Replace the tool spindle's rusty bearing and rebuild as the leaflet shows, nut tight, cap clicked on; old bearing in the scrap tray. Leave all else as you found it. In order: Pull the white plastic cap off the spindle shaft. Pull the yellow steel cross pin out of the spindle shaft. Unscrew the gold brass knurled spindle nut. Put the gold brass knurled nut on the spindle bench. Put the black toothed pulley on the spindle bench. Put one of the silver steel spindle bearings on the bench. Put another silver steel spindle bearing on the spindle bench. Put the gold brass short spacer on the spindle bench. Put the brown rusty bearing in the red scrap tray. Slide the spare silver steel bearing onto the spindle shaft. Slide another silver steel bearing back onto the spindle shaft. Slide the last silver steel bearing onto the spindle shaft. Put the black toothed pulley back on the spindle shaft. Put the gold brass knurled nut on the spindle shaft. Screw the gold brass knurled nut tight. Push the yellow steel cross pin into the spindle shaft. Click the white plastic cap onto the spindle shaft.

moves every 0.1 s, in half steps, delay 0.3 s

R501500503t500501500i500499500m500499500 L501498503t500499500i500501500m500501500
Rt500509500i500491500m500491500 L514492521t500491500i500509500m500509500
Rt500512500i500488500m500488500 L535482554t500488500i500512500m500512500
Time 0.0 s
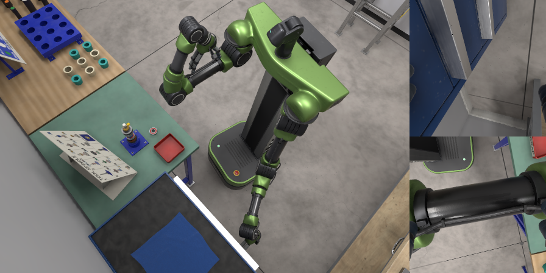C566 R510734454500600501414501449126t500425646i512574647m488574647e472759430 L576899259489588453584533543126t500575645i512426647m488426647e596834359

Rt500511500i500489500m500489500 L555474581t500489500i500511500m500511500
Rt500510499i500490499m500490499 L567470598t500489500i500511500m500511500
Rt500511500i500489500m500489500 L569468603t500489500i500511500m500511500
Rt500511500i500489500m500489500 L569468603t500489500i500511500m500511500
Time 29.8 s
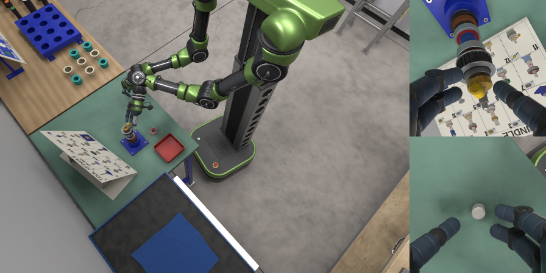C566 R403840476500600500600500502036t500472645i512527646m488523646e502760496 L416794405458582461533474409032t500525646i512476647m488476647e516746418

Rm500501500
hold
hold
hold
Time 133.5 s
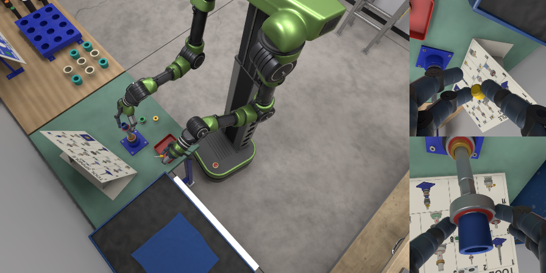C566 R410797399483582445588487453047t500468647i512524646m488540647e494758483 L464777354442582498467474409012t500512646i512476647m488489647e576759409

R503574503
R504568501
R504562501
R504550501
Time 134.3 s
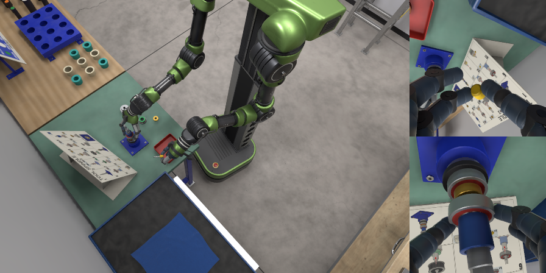C566 R410819399483582445588487453047t500467647i512523646m488540647e494758483 L464777354442582498467474409012t500512646i512476647m488489647e576759409

hold
hold
R502504501t500509499i500503501
Rt500503499i500501500
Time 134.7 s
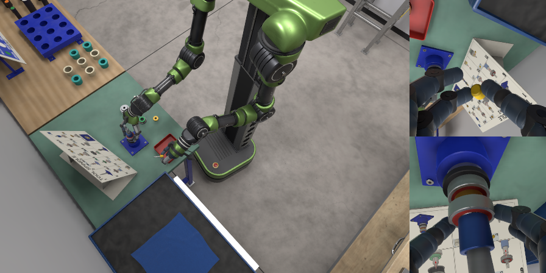C566 R410821399482582445588488453047t500468647i512523646m488540647e494758483 L464777354442582498467474409012t500512646i512476647m488489647e577759409

Rt500499500m500501500
R504500506t500497500i500500499m500503500
R513494525t500495500i500501500m500504500
R519488551t500495500i500503500m500505500
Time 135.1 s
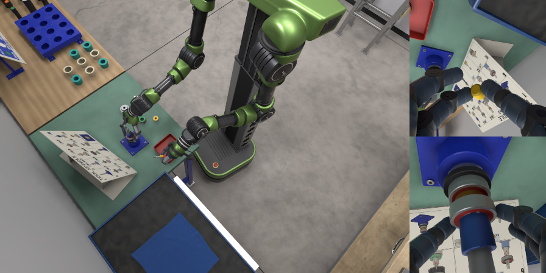C566 R410821399482582445588488453048t500468647i512526646m488540647e494758483 L464777354442582498467474409012t500512646i512476647m488489647e576759409

R524488569502500501500t500490499i500515500m500507500
R522492575504496499500t500493499i500514500m500504500
R520504568513488500500t500496499i500511500m500499500
R514518559523480499500t500500499m500496500
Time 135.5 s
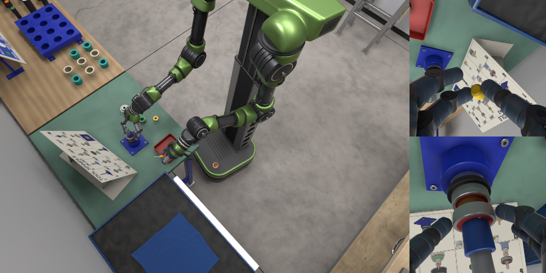C566 R412821404483582445588487453056t500463647i512527646m488544647e496759485 L464777354442582498467474409012t500512646i512476647m488489647e576759409

R510528552532474500500m500494500
R507534549534472499500t500501500m500494500
R507536549536470499500m500496500
R509536549536470499500
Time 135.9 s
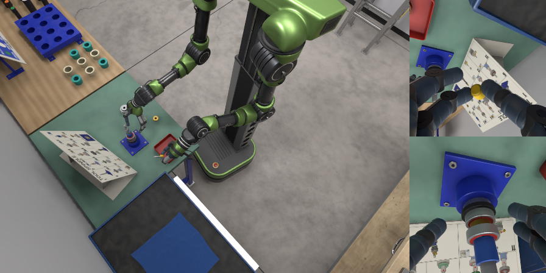C566 R415822415487586451591491459067t500458646i512540646m488545647e501760492 L464777354442582498467474409012t500512646i512476647m488489647e576759409

R510536552536470499500
R508536551536470499500
R508538551536470499500
R509538549536470499500
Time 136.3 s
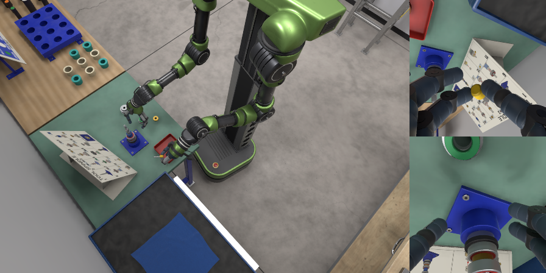C566 R416828423494594468596497473065t500458646i512540646m488541647e501760492 L464777354443582498467474409012t500512646i512476647m488489647e576759409

R510538547536470499500
R508536545534470499500
R506524533523478499500
hold
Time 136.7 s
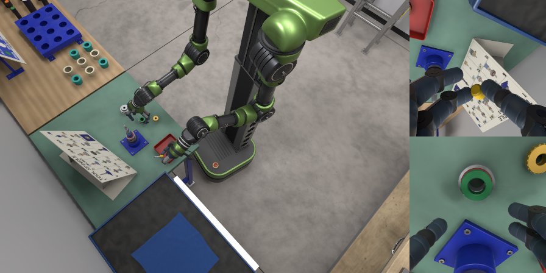C566 R417835432499599487599500490065t500458646i512540646m488540647e500760491 L464777354442582498467474409012t500512646i512476647m488489647e576759409

hold
hold
hold
R502500501
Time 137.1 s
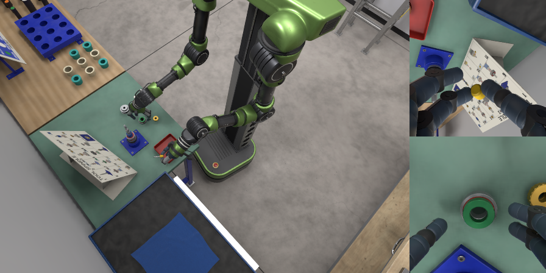C566 R418839437500600499600500502065t500458646i512540646m488540647e499760491 L464777354442582498467474409012t500512646i512476647m488489647e576759409

R502508501
R501522498502500501500
R501532498
R500538500
R501532503
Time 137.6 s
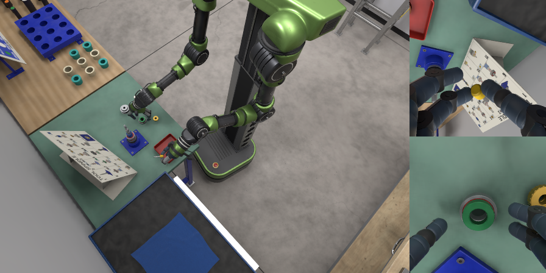C566 R418839437500600500600500502065t500458646i512540646m488540647e499760491 L464777354442582498467474409012t500512646i512476647m488489647e576759409

R501520503
R502508501
hold
R502500501
